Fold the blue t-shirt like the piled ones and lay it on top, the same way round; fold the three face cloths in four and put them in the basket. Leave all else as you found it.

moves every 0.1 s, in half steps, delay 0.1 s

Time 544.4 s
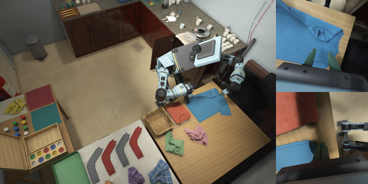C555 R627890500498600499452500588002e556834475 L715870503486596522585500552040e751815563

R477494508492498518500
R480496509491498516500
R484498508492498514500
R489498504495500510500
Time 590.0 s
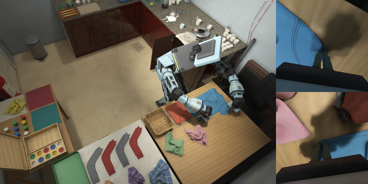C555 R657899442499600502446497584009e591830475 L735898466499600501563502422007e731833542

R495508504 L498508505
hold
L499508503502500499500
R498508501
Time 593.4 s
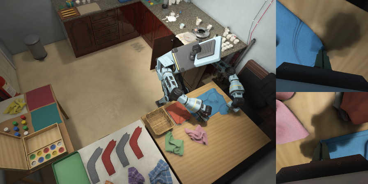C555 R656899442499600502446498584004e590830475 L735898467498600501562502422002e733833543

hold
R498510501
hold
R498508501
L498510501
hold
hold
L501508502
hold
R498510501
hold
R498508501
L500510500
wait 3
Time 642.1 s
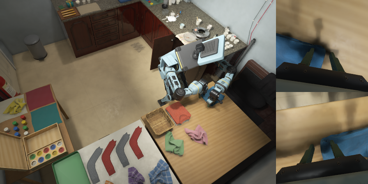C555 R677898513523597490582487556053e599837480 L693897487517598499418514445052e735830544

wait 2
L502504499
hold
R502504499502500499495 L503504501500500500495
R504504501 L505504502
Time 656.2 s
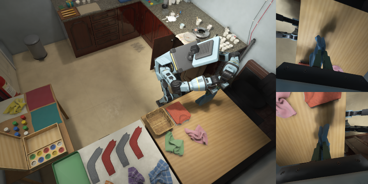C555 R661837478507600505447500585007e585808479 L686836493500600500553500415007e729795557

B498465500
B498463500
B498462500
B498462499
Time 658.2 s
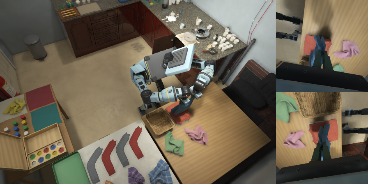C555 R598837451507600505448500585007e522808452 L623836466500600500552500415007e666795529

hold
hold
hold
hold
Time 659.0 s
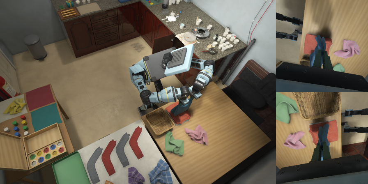C555 R597837451507600504448500585007e520808452 L622836466500600500552500415007e665795529

hold
hold
hold
R502500495 L502500495
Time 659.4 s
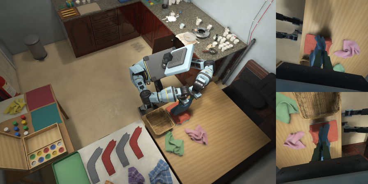C555 R597837451507600504448500585007e520808452 L622836466500600500552500415007e665795529

R504498488497500499500 L505498490497500499500
R508498482496500499500 L508498482497500497500
R510498479496500499500 L510498479497500497500
R512498474495500498500 L512500474495500498500
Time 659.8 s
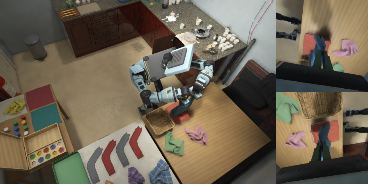C555 R598837449507600503448501585007e521808452 L623835464501600499552498415007e664795528

R514498467492500496500 L514500469494500496500
R517498464492500496500 L515498465494498496500
R518500462492500496500 L517498464492498496500
R519500463490500497500 L519500463492500495500
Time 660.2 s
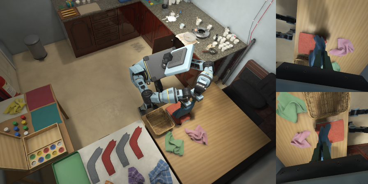C555 R601836442509600498448506585007e524808453 L626835458503600495552494415007e662796526

R519500463490500497500 L519500463492500495500e486498492
R520500463492500496500 L519500463492500496500e486498492
R520502463492500496500 L520500463492500496500
R522504462492500496500 L522504462494500496500
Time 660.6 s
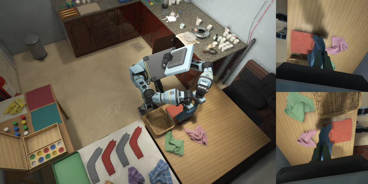C555 R605836434511599492449512585007e528808454 L630835450506599489552488416007e659796524

R523506464494500496500 L523506464494500496500
R521508469494500496500 L520508467494500496500
R516508475494500496500e510498505 L516510475492500496500
R511510483494500496500 L511510483492500496500
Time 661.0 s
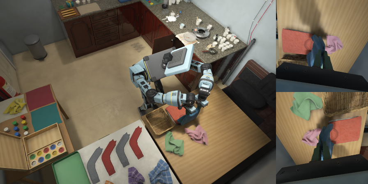C555 R609838426514598488449517584007e533809456 L635836442509599486551483416007e657799521

R505510492495500498500 L506512493495500498500
R501518497495500498500 L500518500497500497500
R498524501495500498500 L499524503497500497500
R497524503497500497500 L497524503495498498500
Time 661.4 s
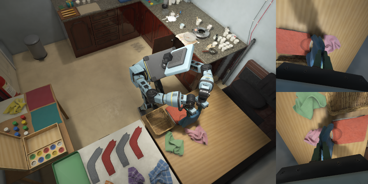C555 R611840424516597484449522583007e532809455 L636839440511598482551478417007e658800521

R496522506497502497500 L496522506e512498510
R495518510495502498500 L493518511495500498500
R490514514493500498500 L492512514494500496500
R486510520492500496500 L488512519494500496500
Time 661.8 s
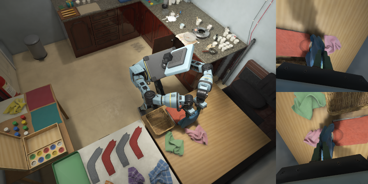C555 R610845425518597481451525583007e528812453 L635844441513597479551475418007e661800523

R484510525494500496500 L484510525492500496500
R482508528494500496500 L484506527492500496500
R484506527495500498500 L484504527495500498500
R486504524495500498500 L484504525497500497500
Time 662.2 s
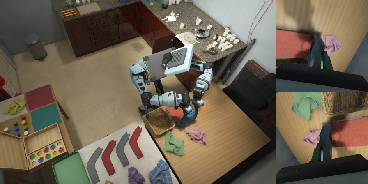C555 R607848430520595476451531582007e521813451 L632846446516595474550469419007e665799526

R487502524 L485504523497500499500
R487500517497500499500 L490502519497500499500e512510504
R492500514e487492500 L494500513e511514500
L496502506
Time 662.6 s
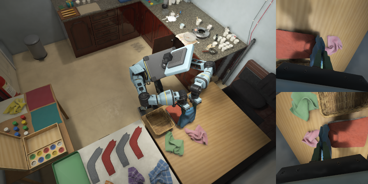C555 R604848435522594474452534581007e517813450 L629847451518594471550466420007e667799528

hold
hold
hold
hold
hold
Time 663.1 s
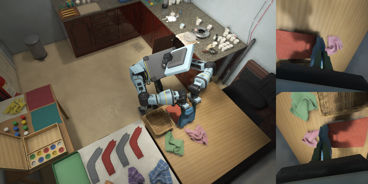C555 R603848436522594474452534581007e516812450 L629847452518594471550466420007e667800528

R500500500499500498500
R499500503
R496502506497500499500 L496500506497500499500
R493504511496500499500 L492504514495500498500
R488508519494500496500 L490508521494500496500
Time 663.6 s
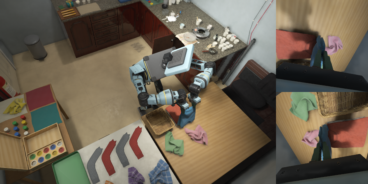C555 R603849437523594473452535581007e515812450 L628847453518594470549465420007e668800528

R484510525492500495500 L486512524494500496500
R481516530492502495500 L481514530492500495500e511506507
R479518535489502493500 L479518535489500493500e515514505
R477522536489500493500 L480522537487500494500e512514504
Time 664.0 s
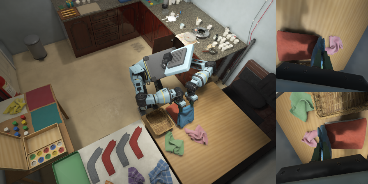C555 R599852443526591467454541579007e511813449 L625850459522591465548459422007e670800530

R479524535489500493500 L479522535487500494500
R480526533489502493500 L478524534489500493500
R480526533487502494500 L479526531488500491500
R479528531489500493500e487502500 L479530531489500493500
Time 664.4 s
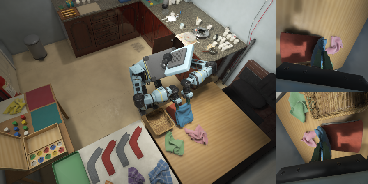C555 R595857450531586459457551575007e506814448 L620855466526586457545449427007e671801531

R481530530489500493500 L479530531489500493500
R482532528489500493500 L481532530489500493500
R484536527489502493500 L482534528489500493500
R484538527489502493500 L484536525489500493500
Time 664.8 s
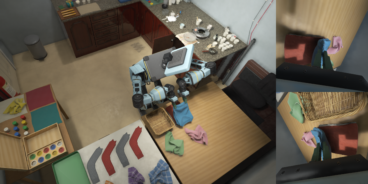C555 R590864457535581452460559570007e503816448 L616862473531581450543441432007e670802529

R486536526489500493500 L484536525489500493500
R486536524490500495500 L486536524489500493500e477504478
R485538523490502495500 L486538524491500493500
R487540522490502495500 L485540523492500495500
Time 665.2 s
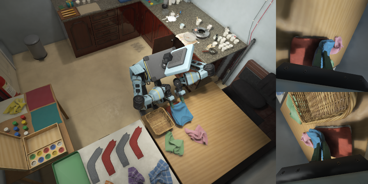C555 R587872463538575446464566566007e505820447 L613870478535575443539433437007e666803525

R489540521490500495500 L486540520492500495500
R491534516492500495500 L489534517492500495500
R492530514494500496500 L490528514494500496500e473502480
R493522511495500498500 L493522511495500498500e474492486
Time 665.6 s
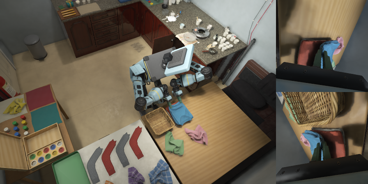C555 R585880467541570441467571562007e508826446 L610878482538570439537428441007e660807519

R495516508495500498500 L496516508e484498491
Le494504496
hold
L500500500
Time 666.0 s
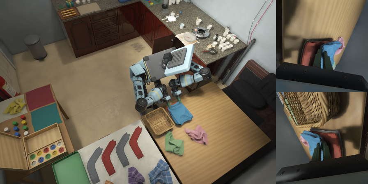C555 R584882468542568439468573560007e510829446 L610881484538568438536427442007e657807516

R500500500
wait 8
R499504503503500501500 L497504503
R498508505505500502500 L496508506503500501500
R496510508508500504500 L495512508508502504500
R495512508508500505500 L495512508508500505500
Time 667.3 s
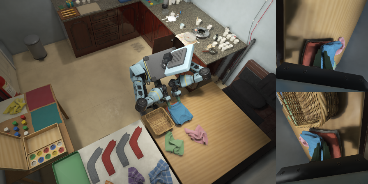C555 R584883469541569441467572561007e510829446 L609882484538569438536428441007e656808516

R495512508508500505500 L496510508508500504500
R496510506506500504500 L496510506506500504500
hold
hold
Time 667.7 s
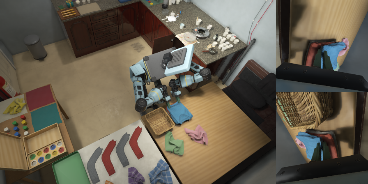C555 R583886470539574445465567565007e510830446 L608884486535574442539432437007e658809516

hold
R500498500500500500509 L502498499502500499509
R501498497500500500519e497490499 L503498497502500499519
R502496495 L502496495
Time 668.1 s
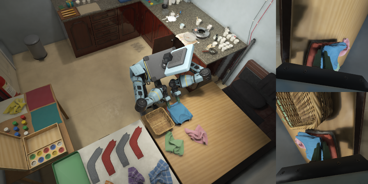C555 R583886470538574445464567565012e510830446 L608884486535574443539433437014e658809516

R502496495503498501505 L502494495500500500504
R501494497503498501500 L501492497503500501500
R499492503505500502500 L498492501505500502500
R490492514511500507500 L492492514511500507500
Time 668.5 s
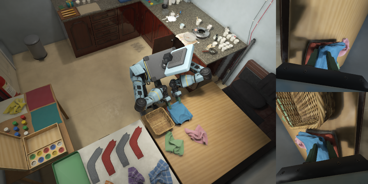C555 R583885469538575446463566566030e508828446 L609883485535575444539434436030e659809517

R484492525517498511500 L484494527517500511500
R481492535520498514500 L481492535522500513500
R479490535522498513500 L478492534522500513500
R484486527521498511500 L484486525519500512500
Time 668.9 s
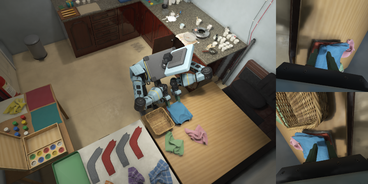C555 R580883474533583455459556572030e507826446 L606881490530583453543444429030e662808519

R490480514519498510500 L491480516519500510500
R495470508517498511500 L495470510519500510500e518484521
R496462506517500511500 L496462506517500511500
R496458506517502511500e489472504 L497458503515498512500
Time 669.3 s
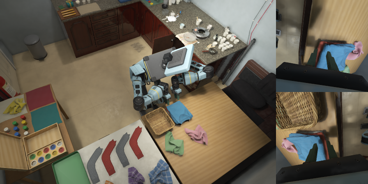C555 R577878478526591468453541578030e505823446 L603877494522591465547459422030e665807522

R497460503516502509500e491474505 L499460503515498512500
R499462498515508507500e495482504 L504464499512494510500
R499466492515516505500e492484503 L511468496510490511500
R499466485514518503500 L517468494510490511500
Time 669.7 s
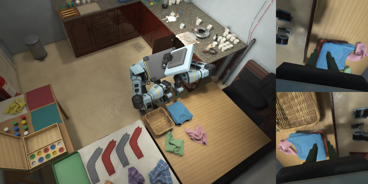C555 R577870479519596478454528584030e503818447 L603868495515596475552471420030e669804527

R498468484514520503500 L523470492510490511500
R498468477514520503500 L529470485509488512500
R500468470513518502500 L536472483509488512500
R498468467513518502500 L542472480509490512500
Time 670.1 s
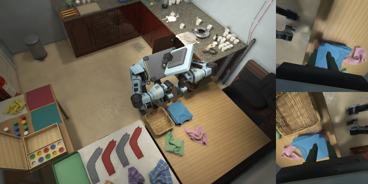C555 R576862475514598486466518592030e501815448 L607861493508598483561482423030e674805532

R500470464514518503500 L546474479509490512500
R499474462514518503500 L546476479508490510500
R501476461511516502500 L546478479508490510500
R500480464510514503500 L539482479505492509500
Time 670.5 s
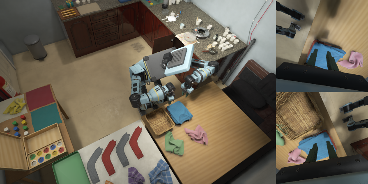C555 R576856467510599495479507597030e498815448 L617855488500599490568492427030e680808538

R500484470507512502500 L534486483505494507500
R500488477507508502500 L527490486503494503500
R500490483504506501500 L519494489503496503500
L511496494e502496506
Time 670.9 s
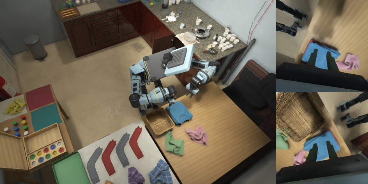C555 R576852460509600501487500599030e498815448 L624852484495600493572499430030e683809541

hold
R500500500
hold
R499500498500500500504 L500500500500500500504
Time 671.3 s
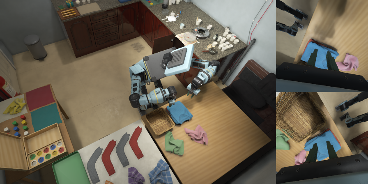C555 R577852459509600501489500599030e498815448 L626851484494600494572500431030e683809541

R497498499500504500500 L501500497500498500500
R496498495500508500504 L501500496500496500505
R495496493500512500500e491490503 L502500493500494500500
R492496490498514501505 L502500489498492501504
